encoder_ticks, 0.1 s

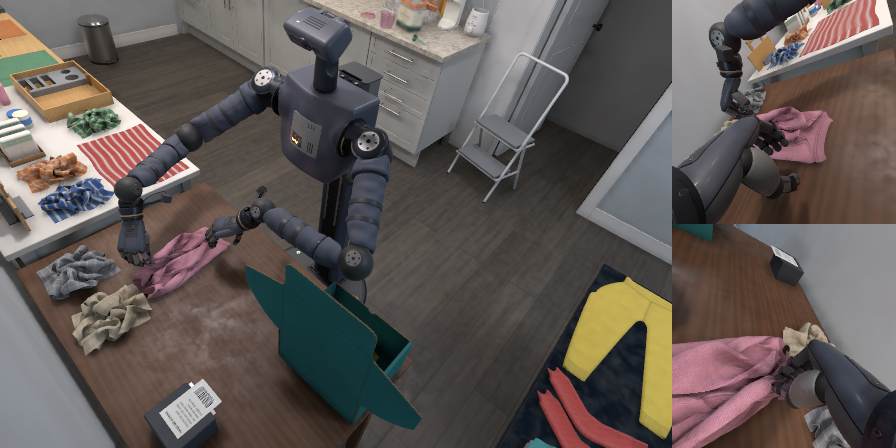R joints 54 26 -52 68 72 -62 -26, 643 -117 54, -5 4 -100, 61 79 0, 0, tips 17 40 124, 21 55 127, 2 49 124, -12 47 122, -28 49 110. L joints 57 36 -84 120 35 -54 44, 428 -19 74, 3 -14 -99, -66 74 -13, 44, tips 15 -17 124, 21 -76 125, 4 -76 125, -13 -77 122, -28 -79 109. Torso joints 703. Base. Camera 877 757 1057, -56 -43 -71, -69 72 11
2663,2344,1457,2821,2866,1345,1753,0,17,40,124,21,55,127,2,49,124,-12,47,122,-28,49,110,2698,2454,1096,3414,2449,1436,2543,44,15,-17,124,21,-76,125,4,-76,125,-13,-77,122,-28,-79,109,703,0,0,2048

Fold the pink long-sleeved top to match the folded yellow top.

2663,2333,1456,2798,2871,1350,1730,0,21,80,100,19,28,113,5,40,119,-12,47,122,-28,49,110,2692,2451,1094,3416,2434,1438,2545,44,15,-18,124,21,-76,125,4,-77,125,-13,-76,122,-28,-79,110,703,0,0,2048
